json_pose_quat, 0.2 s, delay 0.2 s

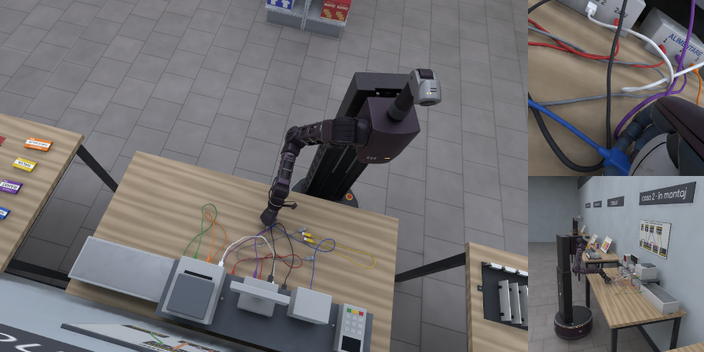R 293 -399 801, 8 11 -99, 80 -60 0, 4, tips 15 26 90, 15 50 91, 5 36 60, -8 34 53, -18 33 49. Base. Camera 710 -516 2210, -43 5 -90, 0 100 6
{"arm": {"position": [0.293, -0.399, 0.801], "rotation": [0.032, -0.891, -0.448, -0.063], "gripper": 0.004, "thumb": [0.015, 0.026, 0.090], "index": [0.015, 0.050, 0.091], "middle": [0.005, 0.036, 0.060], "ring": [-0.008, 0.034, 0.053], "little": [-0.018, 0.033, 0.049]}, "base": [0.000, 0.000, 0.000]}

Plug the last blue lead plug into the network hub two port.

{"arm": {"position": [0.286, -0.403, 0.800], "rotation": [0.016, -0.873, -0.487, -0.033], "gripper": 0.000, "thumb": [0.015, 0.032, 0.087], "index": [0.016, 0.045, 0.088], "middle": [0.005, 0.036, 0.056], "ring": [-0.008, 0.034, 0.051], "little": [-0.017, 0.033, 0.046]}}
